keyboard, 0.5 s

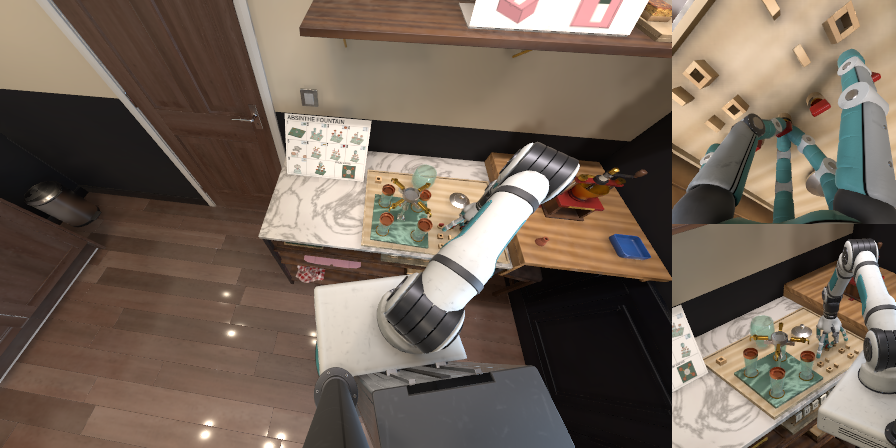R 589 893 508, 0 100 0, 15 0 99, 4, tips 0 -10 146, 92 -30 144, 6 8 146, -6 8 147, -91 -29 144. Base. Camera 1792, 0 86 50, 100 0 0

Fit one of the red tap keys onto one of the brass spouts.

> a5 r47 e3 x4 index -1 1 0 little 1 -1 1
